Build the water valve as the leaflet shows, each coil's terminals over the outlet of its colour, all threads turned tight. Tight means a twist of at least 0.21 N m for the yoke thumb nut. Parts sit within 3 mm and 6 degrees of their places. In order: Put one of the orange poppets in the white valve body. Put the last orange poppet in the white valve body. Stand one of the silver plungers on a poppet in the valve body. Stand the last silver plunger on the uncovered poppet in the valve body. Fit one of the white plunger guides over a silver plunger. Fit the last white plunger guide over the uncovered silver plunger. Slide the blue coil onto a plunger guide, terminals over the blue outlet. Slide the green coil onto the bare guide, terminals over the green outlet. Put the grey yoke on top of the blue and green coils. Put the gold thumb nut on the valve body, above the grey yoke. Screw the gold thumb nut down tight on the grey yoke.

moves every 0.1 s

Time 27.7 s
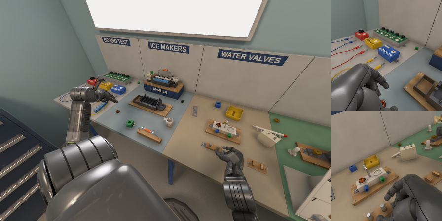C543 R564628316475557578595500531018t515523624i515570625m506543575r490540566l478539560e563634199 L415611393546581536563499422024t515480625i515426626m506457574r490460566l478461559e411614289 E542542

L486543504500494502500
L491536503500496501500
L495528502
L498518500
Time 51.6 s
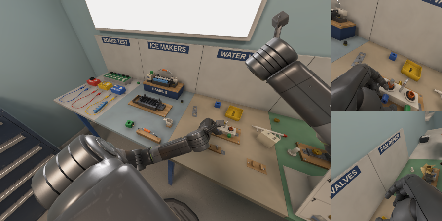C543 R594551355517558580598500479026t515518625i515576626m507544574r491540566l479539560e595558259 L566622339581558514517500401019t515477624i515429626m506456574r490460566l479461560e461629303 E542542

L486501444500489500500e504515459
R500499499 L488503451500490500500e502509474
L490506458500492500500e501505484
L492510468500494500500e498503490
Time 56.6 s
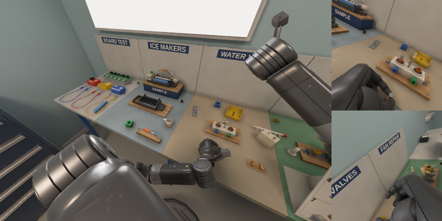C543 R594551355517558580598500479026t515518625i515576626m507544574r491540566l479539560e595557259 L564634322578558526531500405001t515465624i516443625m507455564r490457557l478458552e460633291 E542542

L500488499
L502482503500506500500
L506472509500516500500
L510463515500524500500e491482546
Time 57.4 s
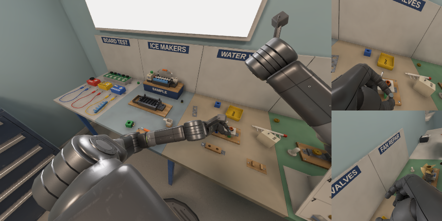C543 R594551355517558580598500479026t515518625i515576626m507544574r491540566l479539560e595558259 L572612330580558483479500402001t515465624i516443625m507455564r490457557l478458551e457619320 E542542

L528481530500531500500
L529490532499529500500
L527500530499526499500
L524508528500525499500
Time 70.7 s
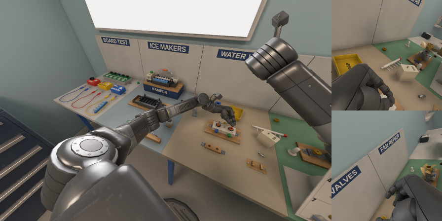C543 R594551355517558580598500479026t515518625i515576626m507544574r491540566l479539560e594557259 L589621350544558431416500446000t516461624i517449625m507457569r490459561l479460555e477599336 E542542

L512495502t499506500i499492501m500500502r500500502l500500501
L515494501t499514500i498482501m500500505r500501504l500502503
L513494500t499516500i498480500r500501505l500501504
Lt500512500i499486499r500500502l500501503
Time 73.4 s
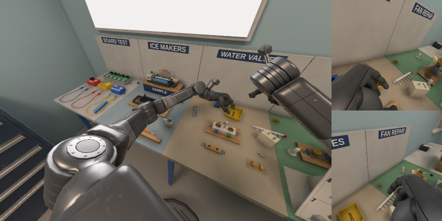C543 R600574344512586550599489496038t515511615i515585620m507544574r491540566l479539560e600562254 L586610365553558438424500435022t515479624i515427625m507457574r490460566l478461559e475591341 E542542

R512548479471491497500t501511489i501489485e506506493 L489526517500495500500
R513550479471491497500t501513494i501490490e505505494 L493522510500497500500
R513549479472491497500t501510498i501490497 L497511504500498500500
R512550478471490497500t501504499i501494499
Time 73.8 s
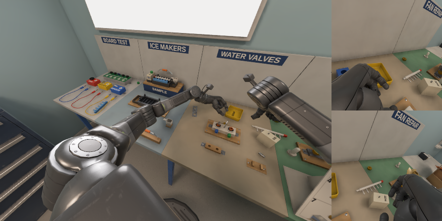C543 R605596334512599512598487515018t517524606i517572608m507544574r491540566l479539560e602565251 L584617369556557440427500432022t515479624i515428625m507457574r490460566l478461559e473594340 E542542

R511549479471490497500i501495500
R511550480471491497500t500498500i501497500
R511549480473492497500t499499500i500497500
R510547481474492497500t499500500i499500500e490511506
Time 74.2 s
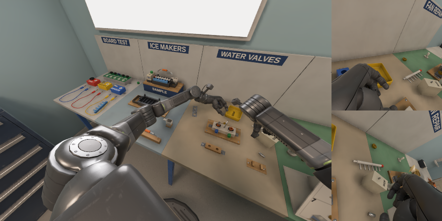C543 R609615326516596478595491530018t517523606i518568608m507544574r491540566l479539560e600570252 L584617369556557440427500432022t515479624i515428625m507457574r490460566l478461559e473594340 E542542

R509542483477492497500t500502499i500497499m500500499r499500499l500500499
R508535485481493498500t500502500i500500501m499500500r499500500l501500500
R506528488485495498500i500498500
R504520490489496498500t501504500i501496499m500500498r500500499l500500499
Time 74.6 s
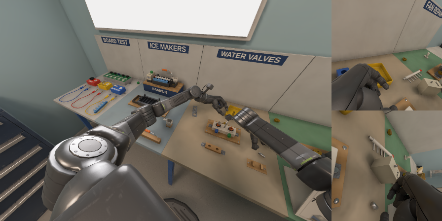C543 R613631318523584451591499541015t517525606i517567608m506544574r490540566l479539560e595575255 L584617369556557440427500432022t515479624i515428625m507457574r490460566l478461559e473594340 E542542

R501511494494498499500t501501500i500501500m501500500r500500501l499500500
R501503497m500500501l500500501
Ri499503501r500500501l500500501
Rl501500500 L500499498
hold
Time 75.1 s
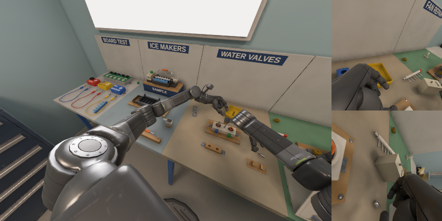C543 R614633318524582448591500542014t518526606i517568608m506544575r490540566l479539560e594576255 L584617369556557440427500432022t515479624i515428625m507457574r490460566l478461559e473594340 E542542

hold
hold
R506507494500498500500
R511515490500496500500
R512519489500496500500
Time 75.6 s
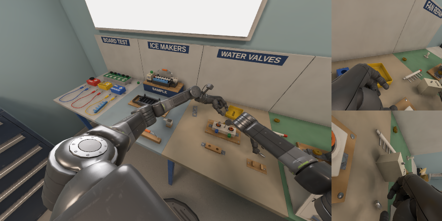C543 R616636316526582449589500545014t518526606i517568608m506544575r490540566l479539560e596578253 L584617369556557440427500432022t515479624i515428625m507457574r490460566l478461559e473594339 E542542

R508518492500497500500
R504515495
R501511498
R500505499
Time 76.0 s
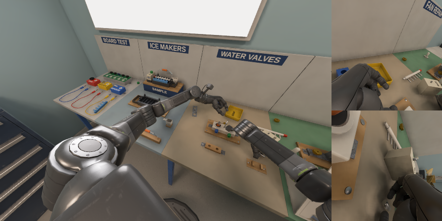C543 R618643314527582449588500547014t518526606i517568608m506544575r490540566l479539560e596581251 L584617369556557440427500432022t515479624i515428625m507457574r490460566l478461559e473594340 E542542

R500501499
hold
hold
Rt500505500i501495500
hold
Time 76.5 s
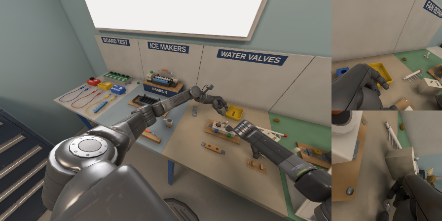C543 R618643314527582449588500547014t518526606i517568608m506544575r490540566l479539560e596582251 L584617369556557440427500432022t515479624i515428625m507457574r490460566l478461559e473594340 E542542

hold
Ri500495500
Rt500501500i500495500
Rt500501500
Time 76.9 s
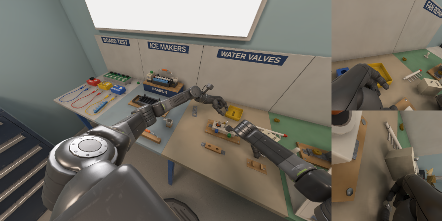C543 R619643314527582449588500547006t518531606i518562607m506544575r490540566l479539560e596582251 L584617369556557440427500432022t515479624i515428625m507457574r490460566l478461559e473594340 E542542

Rt500503500i501495500
Rt500503500
Rt500504500i500496500
Rt500501500i500500501
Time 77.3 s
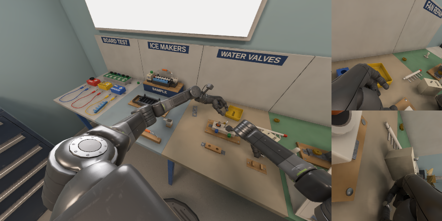C543 R619643314527582449588500547002t517534606i519558607m506544575r490540566l479539560e596581251 L584617369556557440427500432022t515479624i515428625m507457574r490460566l478461559e473594340 E542542

Rt500501499i500498499m500500499r500500499l500500499
Rt501504497i501495497m500500497r500500497l500500498
Rt501506496i501493496l501500497
Rt501506497m500500497r500500497
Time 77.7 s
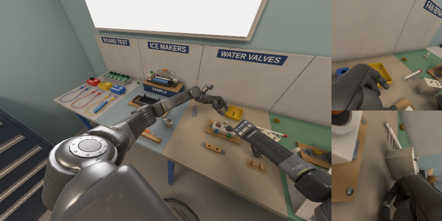C543 R618643314527582449588500547001t518534605i519557607m506544572r490540564l479539558e596582251 L584617369556557440427500432022t515479624i515428625m507457574r490460566l478461559e473594340 E542542

R500498498t500507497i501493497m500500497r500500497l501501497
R500496498m500500497r500500497
R500492499t500505498i501494498m500500497r500500497l500500498
R500489499t501503499i501496499m500500497r500500497l500500498
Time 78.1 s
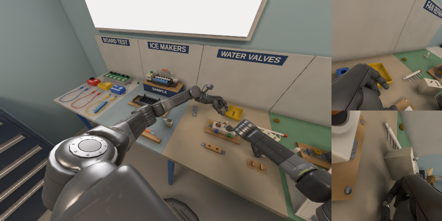C543 R618643314527582449588500547001t517534606i518557607m506544569r490540561l479540555e597581251 L584617369556557440427500432022t515479624i515428625m507457574r490460566l478461559e473594340 E542542

R500488499t501502499m500500497l500500498e503491501
R500488498t500502499m500500497r500501498l500501498
R500488498i500497498m500501498
R500488499r500502499l500501500
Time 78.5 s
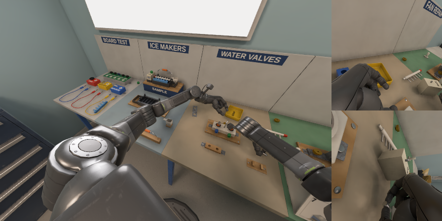C543 R618638314527582449588500547001t518534606i519557608m506544565r490540558l479540553e598578251 L584617369556557440427500432022t515479624i515428625m507457574r490460566l478461559e473594340 E542542

R500491499
hold
hold
hold
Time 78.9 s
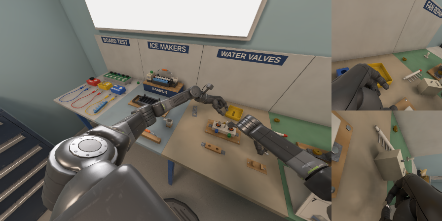C543 R618635314527582449588500547002t518534606i518557608m506545565r490542558l478541553e599577251 L584617369556557440427500432022t515479624i515428625m507457574r490460566l478461559e473594340 E542542

R493494507511502504500
R486489515523504508500
R483486519529505510500
R483487519530504511500
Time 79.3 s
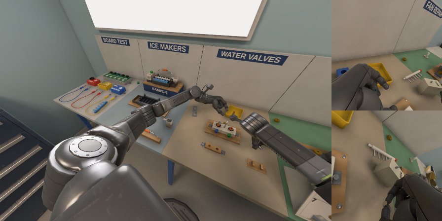C543 R612632322515596476591496542002t518534606i518557608m506545565r490542558l478541553e602578247 L584617369556557440427500432022t515479624i515428625m507457574r490460566l478461559e473594340 E542542

R483487519530504511500e511507483
R483488519530505511500e509509484
R482489519530505510500
R482490520530505510500
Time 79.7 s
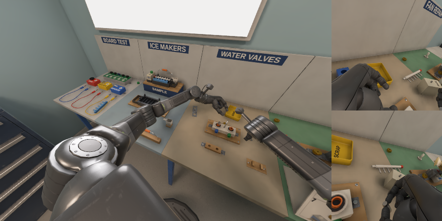C543 R605628331502599513594494534002t518534606i518557608m506545565r490542558l478541553e606582240 L584617369556557440427500432022t515479624i515428625m507457574r490460566l478461559e473594340 E542542

R482490519530505511500
R482491519530505511500
R484493517530505510500t500503499i501496498e496522486
R485495516530504510500
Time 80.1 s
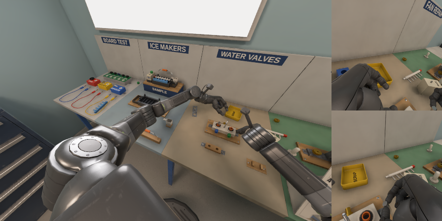C543 R597624342489581558597496524002t518534606i519557608m506545565r490542558l478541553e605591234 L584617369556557440427500432022t515479624i515428625m507457574r490460566l478461559e473594340 E542542

R487496513529504510500i501496497l500500499
R488499511527504510500t500504498i501495497m500500499r499501499l500501499
R488501512518503506500t500505497i501494496
R489504512t500506497m500500498r500501498l500501499e489508508
